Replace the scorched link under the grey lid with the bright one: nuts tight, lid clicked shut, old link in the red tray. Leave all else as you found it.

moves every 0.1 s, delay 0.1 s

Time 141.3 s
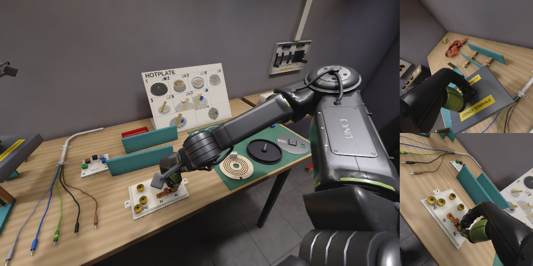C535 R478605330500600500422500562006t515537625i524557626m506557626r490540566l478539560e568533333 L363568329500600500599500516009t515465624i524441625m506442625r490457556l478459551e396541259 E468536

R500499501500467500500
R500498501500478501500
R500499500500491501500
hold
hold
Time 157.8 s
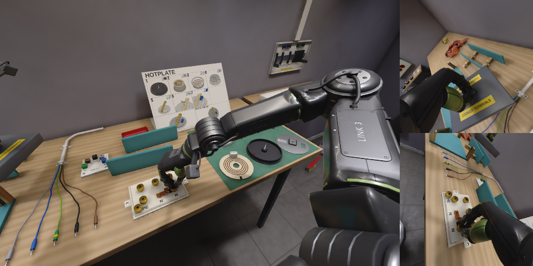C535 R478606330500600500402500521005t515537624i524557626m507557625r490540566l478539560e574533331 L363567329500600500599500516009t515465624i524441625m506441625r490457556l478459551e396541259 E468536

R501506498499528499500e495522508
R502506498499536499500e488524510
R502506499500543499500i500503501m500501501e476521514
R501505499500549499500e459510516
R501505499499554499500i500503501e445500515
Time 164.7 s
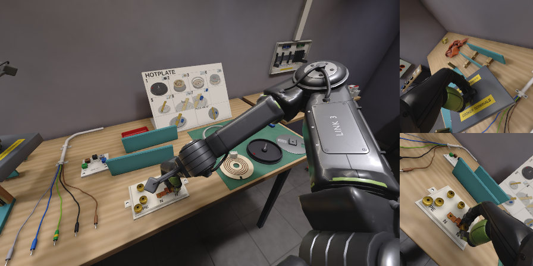C535 R478609330500600499436500577014t516532624i524560625m506562625r490541558l479540553e561530335 L363567329500600500599500516009t516465624i524441625m506442625r490457556l478459551e396541259 E468536

R501499500501503500500t504543475i495477489m500479489r499501499l500501499
R501499500501507500500t504544474i495476489m500479489r499501499l500501499
R500499500500509500500t504544473
R499499499500509500500m501482490r500501499
R500499500500509500500
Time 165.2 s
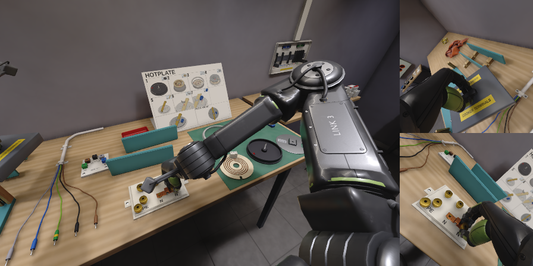C535 R478609330499600500442500582011t516534623i525560625m503559624r490542556l478542551e559530335 L363567329500600500599500515009t516465624i524441625m506442625r490457556l478459551e396541260 E468536

R501499501500509500500
R502499502500507500500t507543474i495476488m503480489
R502499502
hold
hold
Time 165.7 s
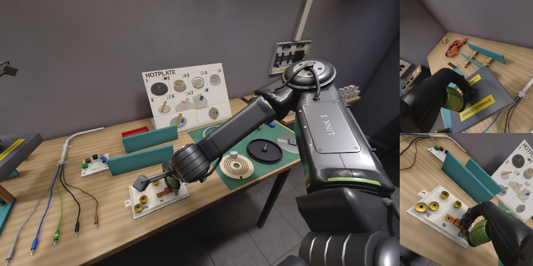C535 R478609331499600500453500588011t515533623i527558625m507561624r490542556l478542551e555530336 L363567329500600500599500516009t516465624i524441625m506442625r490457556l478459551e396541260 E468536

R500499499500506500500
R501499500501511500500
R501499500501508500500
hold
Rt508544473r500501500
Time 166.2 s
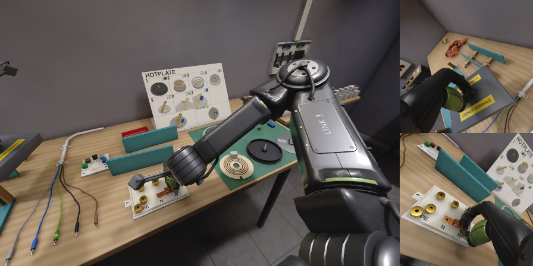C535 R478609331499600500462499593011t514533623i528558624m509562624r490542556l478542551e552530336 L363567329500600500599500516009t516465624i524441625m506442625r490457556l478459551e396541260 E468536

hold
R501499500500501500500
R501499500500506499500
R502499501500510499500
R502499501500508500500t510544473i491477488
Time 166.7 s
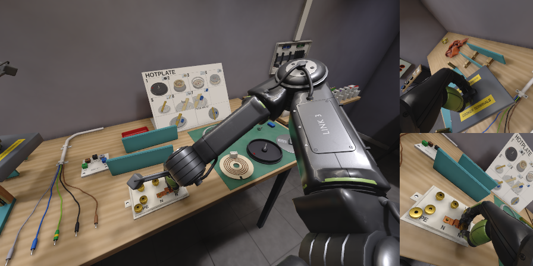C535 R478609330500600500466500594011t514534623i528558624m509562624r490543556l478542551e551530336 L363567329500600500599500516009t516465624i524441625m506442625r490457556l478459551e396541260 E468536

hold
R503499501
hold
R503499500500501500500t512545472m495478488
R503499500500506499500
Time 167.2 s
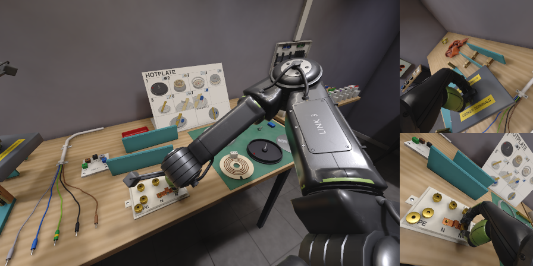C535 R478609331499600500472500596013t513533623i525560625m510562624r490543556l478542551e549530336 L363567329500600500599500515009t516465624i524441625m506442625r490457556l478459551e396541260 E468536

R504499500500511499500
hold
R504499501500504500500
Rt513544472i494474487
hold
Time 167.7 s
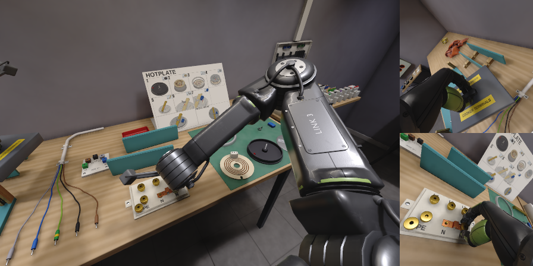C535 R479609330499600500482500598013t513533623i525560625m507562624r490543556l478542551e547530337 L363567329500600500599500515009t516465624i524441625m506442625r490457556l478459551e396541260 E468536

hold
R504499500500506499500
R503499500500511499500i492473486
R502499500500509500500
hold
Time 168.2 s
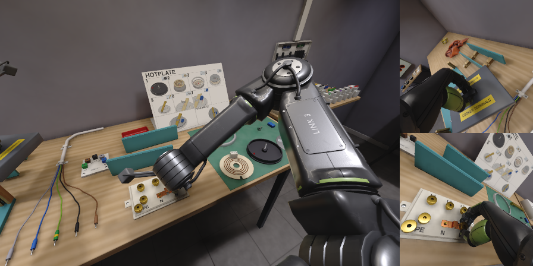C535 R479609330499600500489500599011t515534623i527560625m507559624r490543556l478542551e544530337 L363567329500600500599500516009t516465624i524441625m506442625r490457556l478459551e396541260 E468536

hold
R503499500500507499500t513544472i492471485m498481490
R503499500500512499500
R502499500500509499500
hold
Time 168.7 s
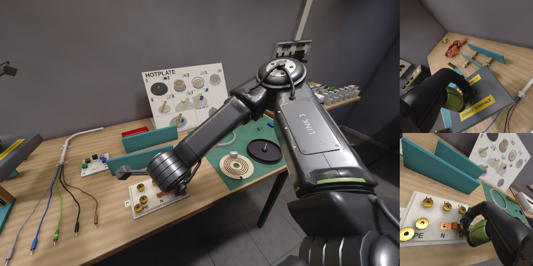C535 R479609331500600501500499600012t515533623i526561626m510559623r490543556l478542551e541530337 L363567329500600500599500516009t516465624i524441625m506442625r490457556l478459551e396541259 E468536

hold
hold
R500499499500506500500
R500499499500511500500t513545471 Lt502481492i499507497
R500499499500509500500
